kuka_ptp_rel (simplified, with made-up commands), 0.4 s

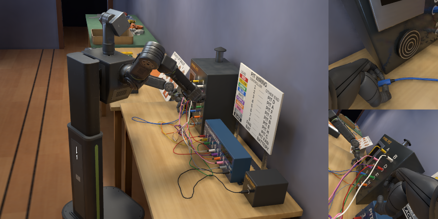R joints 31 139 -70 131 -148 -28 -122, 313 -419 240, 31 14 -94, 85 40 34, 13, tips 14 22 91, 14 58 92, 5 36 63, -8 34 56, -18 33 51. L joints 60 7 -81 58 81 -38 9, 558 -110 -1, -26 -31 -91, -77 64 0, 4, tips 15 -26 90, 15 -48 91, 5 -37 56, -9 -34 51, -18 -34 46. Torso joints 740. Base. Camera -1005 -1518 994, 64 65 -42, 73 -68 5

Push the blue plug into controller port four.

R: PTP_REL {A1 0.08, A2 0.01, A3 -0.09, A4 0.07, A5 0.00, A6 0.03, A7 -0.08}
R: GRIP(13.0)
L: PTP_REL {A1 3.90, A2 3.14, A3 -3.73, A4 7.43, A5 -6.67, A6 -0.93, A7 16.17}
L: GRIP(0.0)
L: SET_thumb({thumb_x -0.2, thumb_y -6.3, thumb_z -3.6})
L: SET_index({index_x 0.5, index_y 5.0, index_z -1.8})
L: SET_middle({middle_x 0.3, middle_y -0.1, middle_z -1.2})
L: SET_ring({ring_x 0.4, ring_y -0.6, ring_z -2.0})
L: SET_little({little_x -0.4, little_y 0.0, little_z -1.9})
